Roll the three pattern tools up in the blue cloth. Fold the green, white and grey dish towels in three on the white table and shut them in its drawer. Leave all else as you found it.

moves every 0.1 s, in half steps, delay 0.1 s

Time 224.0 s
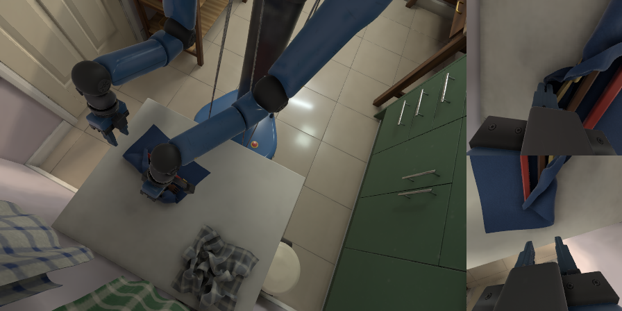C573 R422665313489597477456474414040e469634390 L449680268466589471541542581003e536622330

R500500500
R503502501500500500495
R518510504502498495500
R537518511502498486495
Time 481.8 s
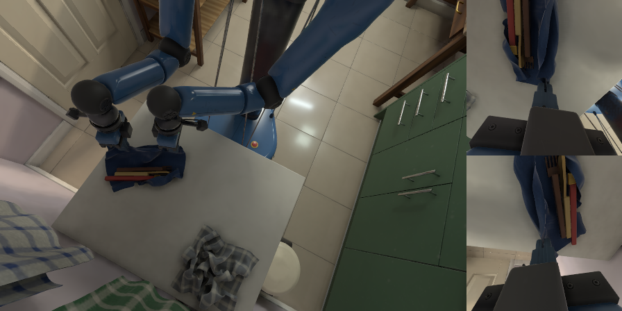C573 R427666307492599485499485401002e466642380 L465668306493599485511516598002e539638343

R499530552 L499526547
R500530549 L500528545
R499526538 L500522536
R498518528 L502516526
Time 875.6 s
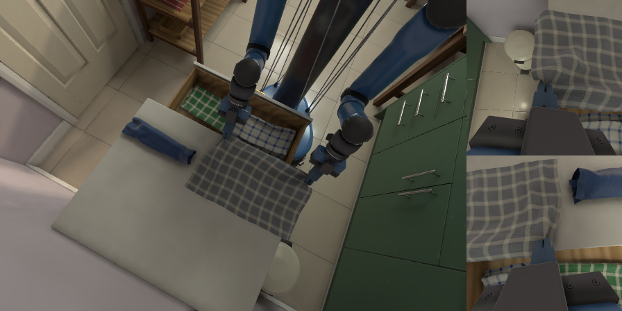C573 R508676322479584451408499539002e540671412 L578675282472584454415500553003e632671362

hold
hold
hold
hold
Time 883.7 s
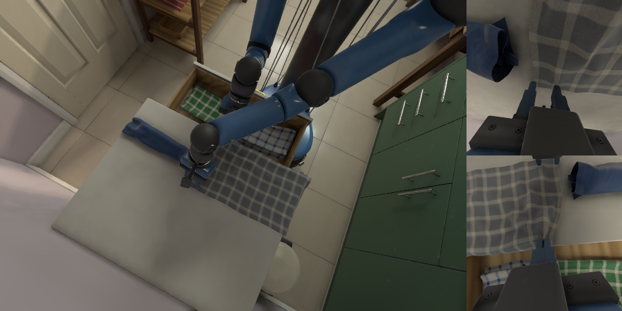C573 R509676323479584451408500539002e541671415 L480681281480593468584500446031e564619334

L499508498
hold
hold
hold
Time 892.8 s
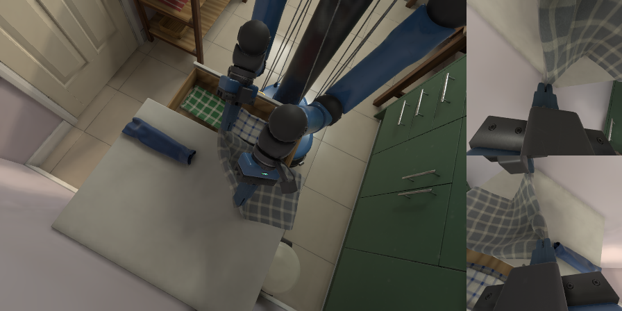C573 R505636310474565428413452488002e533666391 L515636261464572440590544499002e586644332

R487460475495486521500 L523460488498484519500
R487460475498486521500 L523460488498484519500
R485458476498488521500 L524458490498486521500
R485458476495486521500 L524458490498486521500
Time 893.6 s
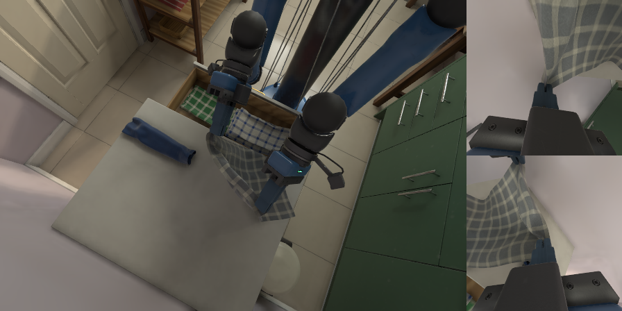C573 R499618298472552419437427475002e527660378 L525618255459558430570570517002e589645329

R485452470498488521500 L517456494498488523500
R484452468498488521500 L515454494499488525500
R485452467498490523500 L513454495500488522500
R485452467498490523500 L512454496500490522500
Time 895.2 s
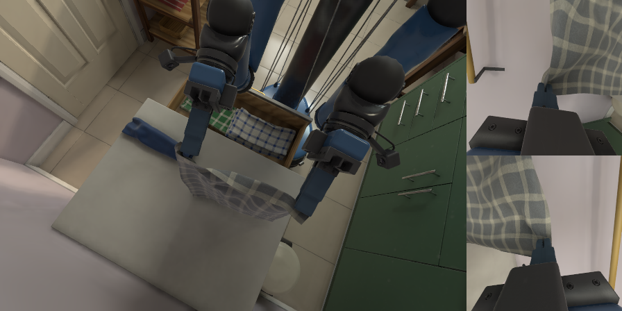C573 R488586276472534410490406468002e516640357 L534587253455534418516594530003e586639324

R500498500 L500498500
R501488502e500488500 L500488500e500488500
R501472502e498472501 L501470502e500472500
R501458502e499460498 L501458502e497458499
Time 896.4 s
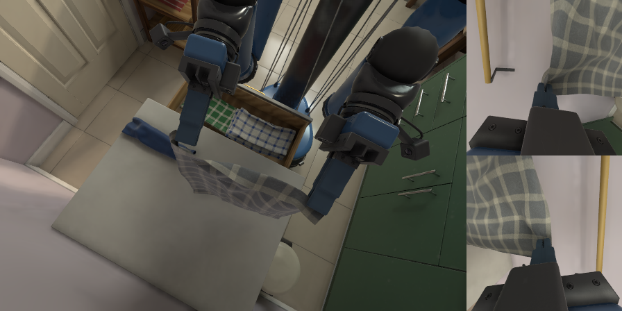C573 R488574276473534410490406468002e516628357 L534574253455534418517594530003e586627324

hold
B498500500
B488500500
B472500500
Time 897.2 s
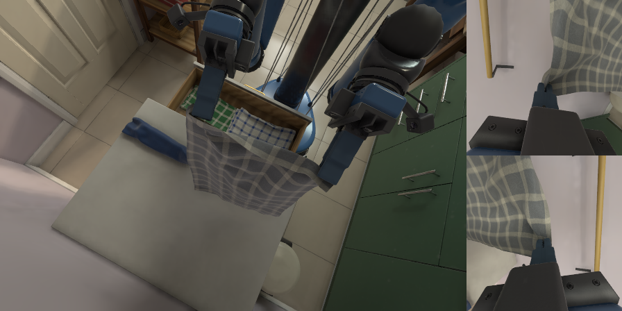C573 R495574290472534410490406468002e523628370 L541574266455534418517594529003e593627337

L492510484
hold
hold
hold
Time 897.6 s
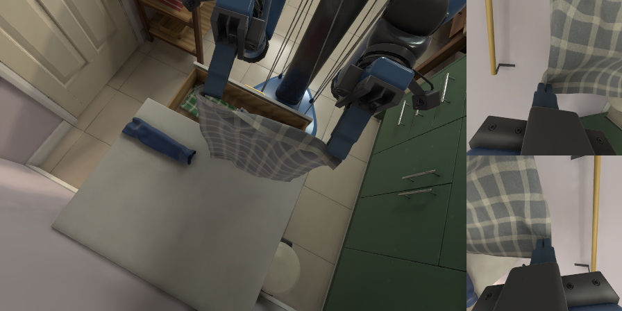C573 R497573296472533410490406468002e525628375 L543573272454533418517594529003e595627342

hold
hold
hold
hold
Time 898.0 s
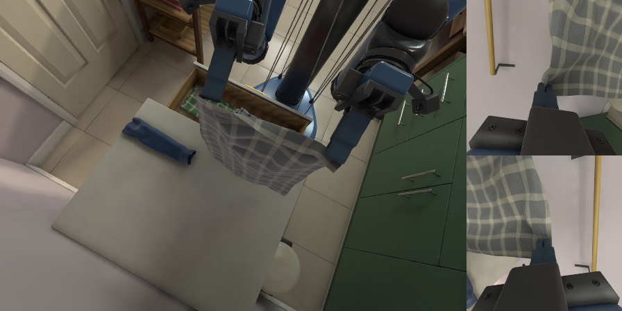C573 R497573294472534410490406468002e525628374 L543574271454534418517594529003e595626342

hold
hold
hold
hold
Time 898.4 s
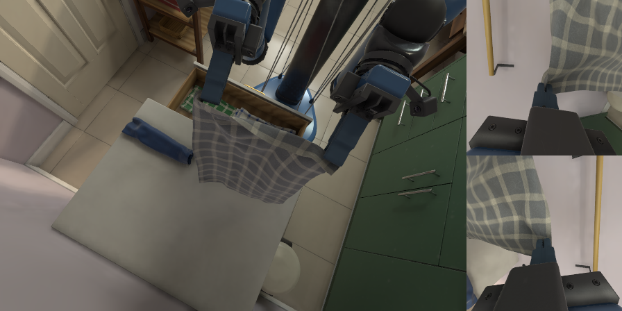C573 R497574294472534410490406467002e525628375 L543574270454534418517594530003e595626342

hold
hold
hold
hold
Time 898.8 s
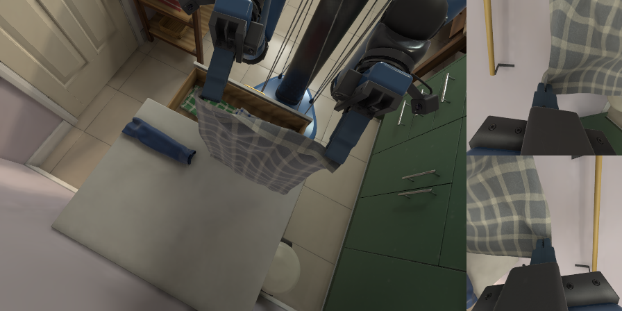C573 R497574294472534410490406468002e525628375 L543574271454534418517594529003e595626342

hold
hold
hold
hold
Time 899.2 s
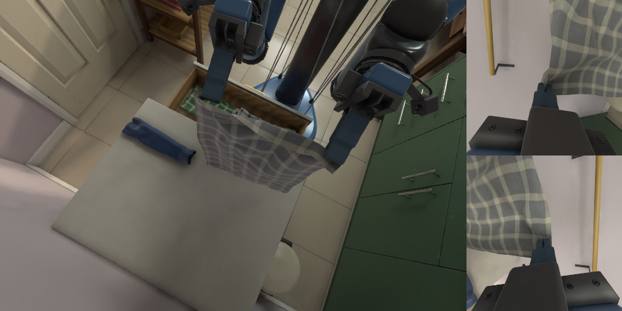C573 R497574294472534410490406468002e525628375 L543574271454534418517594529003e595626342

hold
hold
hold
hold
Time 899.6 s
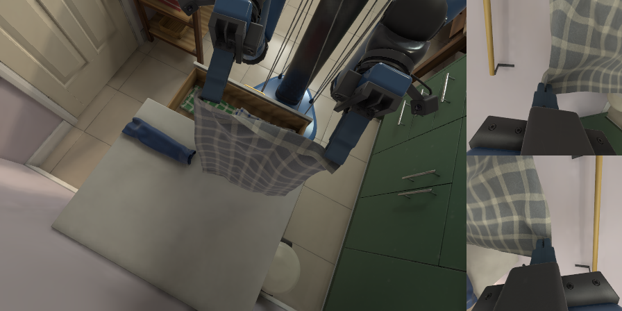C573 R497574294472534410490406468002e525628375 L543574271454534418517594530003e595626342

hold
hold
hold
hold
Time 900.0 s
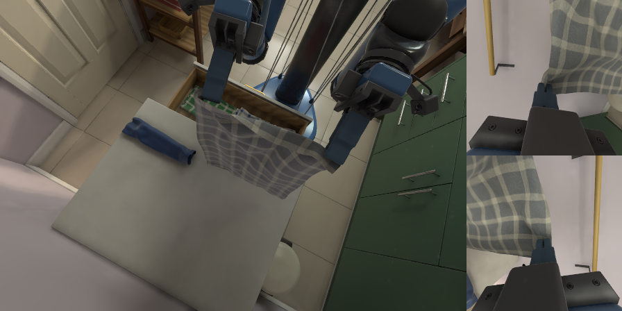C573 R497574294472534410490406468002e525628375 L543574271454534418517594529003e595626342

hold
hold
hold
hold
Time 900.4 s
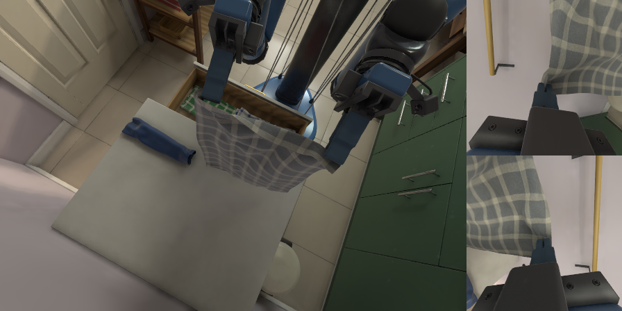C573 R497574294472534410490406468002e525628375 L543574271454534418517594529003e595626342

hold
hold
hold
hold
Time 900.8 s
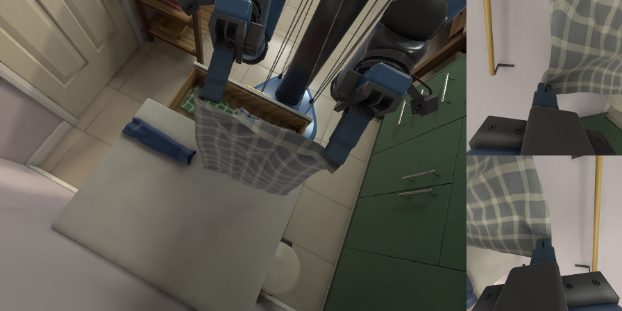C573 R497574294472534410490406468002e525628375 L543574271454534418517594529003e595626342

hold
hold
hold
hold
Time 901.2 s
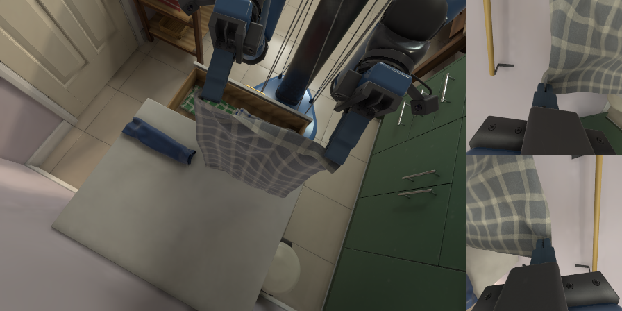C573 R497574294472534410490406468002e525628375 L543574271454534418517594529003e595626342

hold
hold
hold
hold
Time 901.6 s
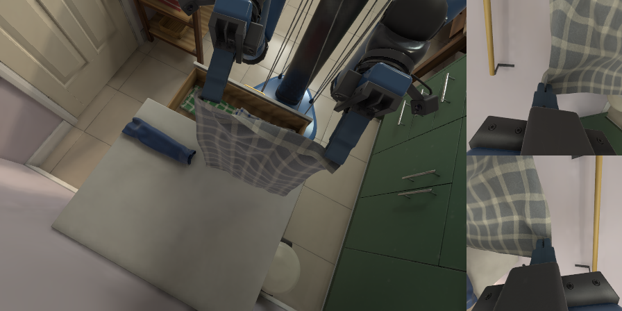C573 R497574294472534410490406468002e525628375 L543574271454534418517594529003e595626342

hold
hold
hold
hold
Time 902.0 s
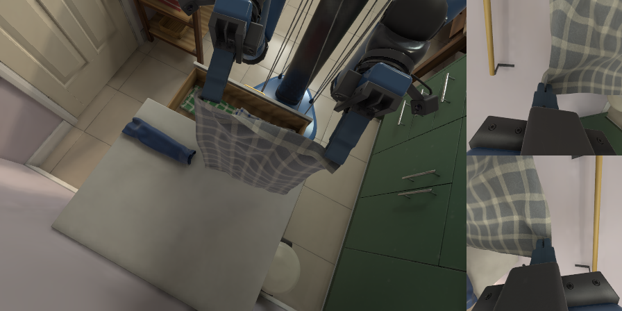C573 R497574294472534410490406468002e525628375 L543574271454534418517594529003e595626342

hold
hold
R500504500 L501502502
R498510501 L498508501
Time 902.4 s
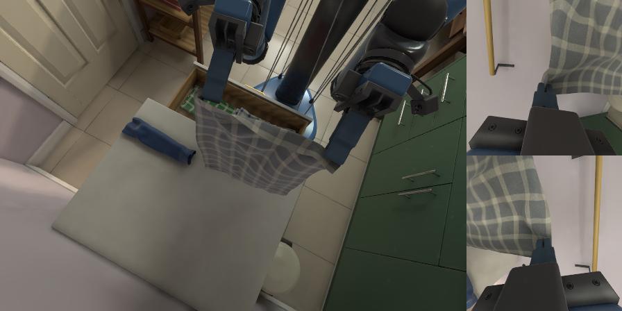C573 R497574294472534410490406468002e525628375 L543574271454534418517594529003e595626342

R497516504 L498514501
R497520504 L498518501
R496524502 L496518502
R496524502 L496516502
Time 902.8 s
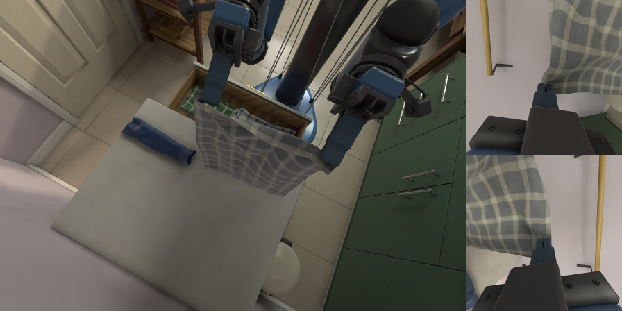C573 R496577294472534410490406468002e525631377 L542577271454534418517594529003e596628343

R496522502 L498518501
R495522503 L498518501
R495524503 L497518504
R496522502 L497518504
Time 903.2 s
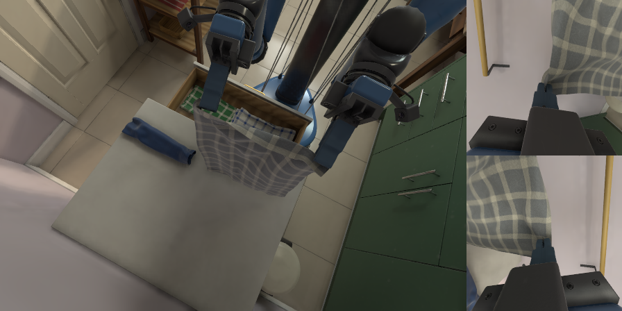C573 R495583295472534410490406468002e526634380 L542581271454534418517594529003e598631345

R498518501 L498514501
R498512501 L500508500
R501506502 L500504500
hold
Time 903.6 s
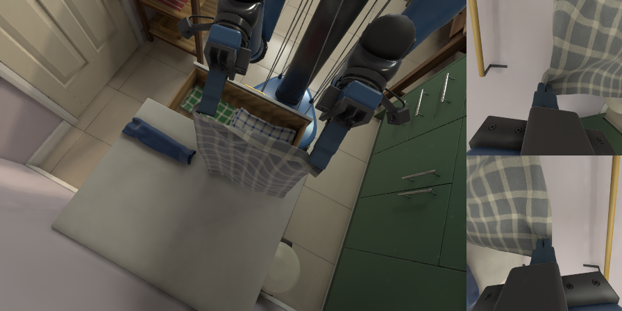C573 R495587295472534410490406468002e527637383 L541584271454534418517594529003e599633346

hold
hold
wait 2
L503500501
hold
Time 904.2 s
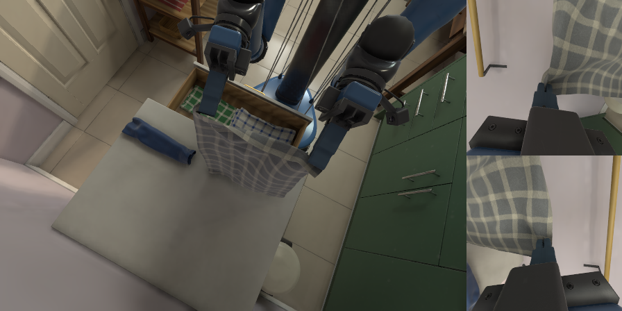C573 R495587295472534410490406468002e527637384 L541585271454534418517594530003e599633347

hold
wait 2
R500496500
R501492502 L501498502
R500486504502498499500
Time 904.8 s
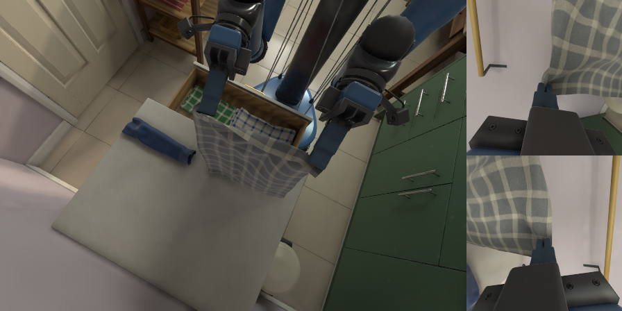C573 R495587295472534410490406468002e527637383 L541585271454534418517594530003e599633347

R501482506 L499498503501498502500
R503482505
R502484504
R502486504
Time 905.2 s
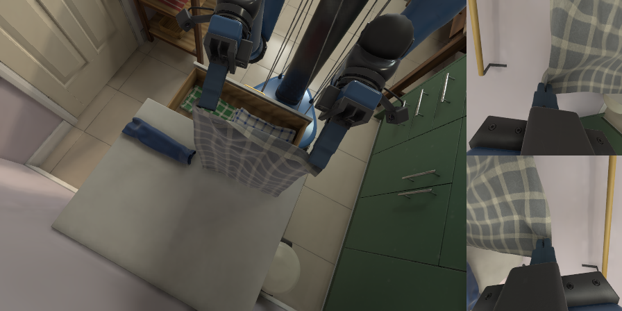C573 R495583296473535410490406467002e526635381 L541585272455534417516594530003e599633347

R502490504 L500498500502500499500
R501494502
hold
hold
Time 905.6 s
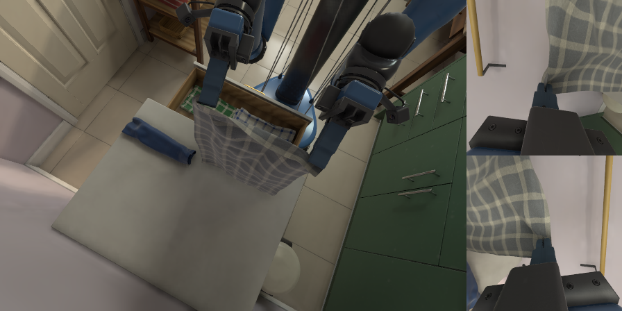C573 R495581296473535410490406467002e525633380 L541584272455535418516594531003e598633346

hold
hold
hold
hold
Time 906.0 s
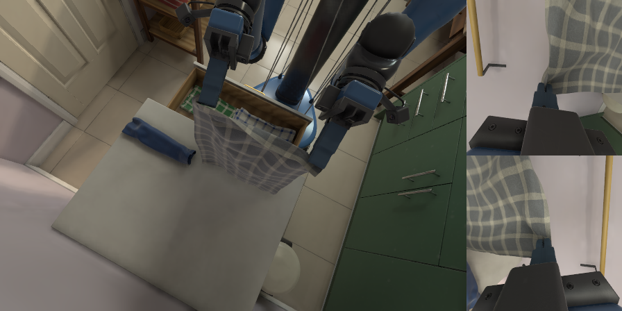C573 R495581296473535410490406467002e525633380 L541584272455535418516594531003e598633346

hold
hold
hold
hold
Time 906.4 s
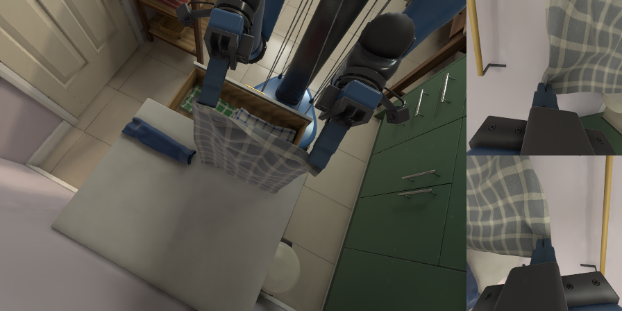C573 R495581296473535410490406467002e525633380 L541584272455535418516594531003e598633346

hold
hold
R503504501 L503504501
R504510500 L505508502498500501500
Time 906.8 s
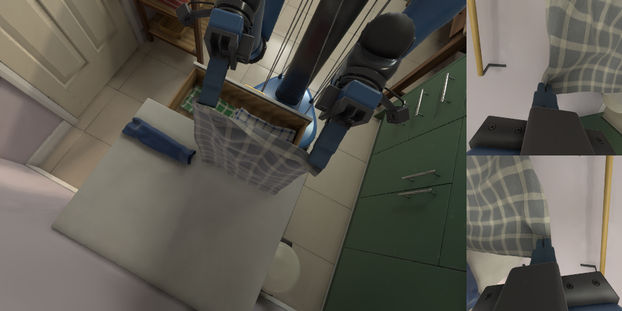C573 R495582296473535410490406467002e525633380 L541584272455535418516594531003e598633346

R508514503 L509512504
R512516505501502502500 L513516507
R512516510 L513516511500502500500
R510514515 L511512517
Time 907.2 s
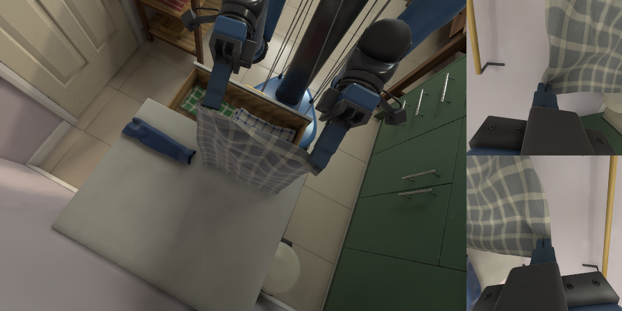C573 R497585297472535410490406467002e527636382 L543588273455534418516594530003e601635348

R509510518 L510510520
R510510520 L508510520
R510510520 L510512520
R510512520 L510512520
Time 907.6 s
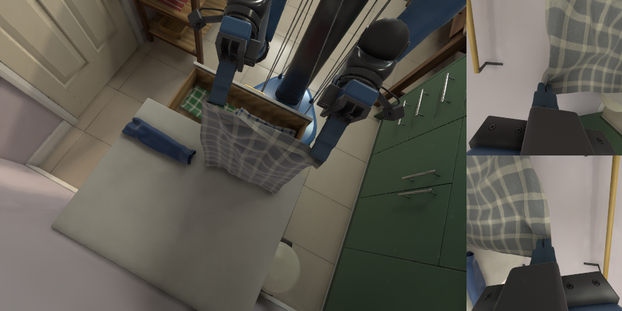C573 R499588301472535410490406467002e529639385 L545590277454534418516594530003e603639351

R510516520 L510516520
R510516520 L510516520
R509520518 L510520520
R509522518 L509522518
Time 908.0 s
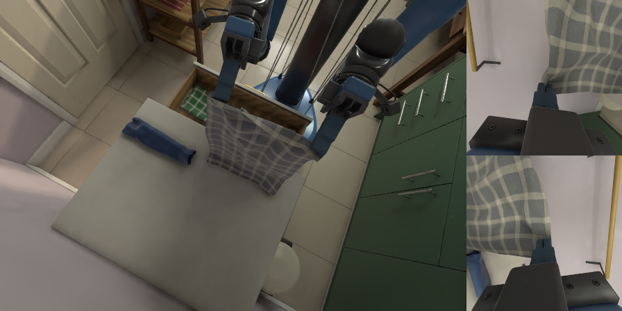C573 R501591305472535410490406467002e531642389 L547593281454534418517594530003e606642355

R509522518502500499500 L509522518502500499500
R509520518 L509520518
R509522518 L510522520
R509522518 L509522518
